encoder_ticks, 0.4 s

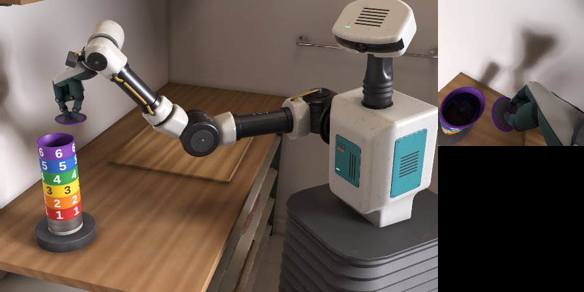R joints 87 11 60 -22 -106 27, 649 -411 1105, 2 -2 -100, 64 -76 3, 0, tips 15 37 124, 16 59 125, 7 45 62, -10 42 56, -22 42 51. Torso joints 227. Base. Camera 838 746 1543, -42 -80 -42, -89 45 4
3033,2178,2735,1798,840,2354,0,15,37,124,16,59,125,7,45,62,-10,42,56,-22,42,51,227,0,0,2048

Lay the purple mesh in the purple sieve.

3032,2179,2737,1800,840,2354,0,16,50,120,18,45,120,7,44,63,-11,42,56,-22,42,51,227,4,-9,2127
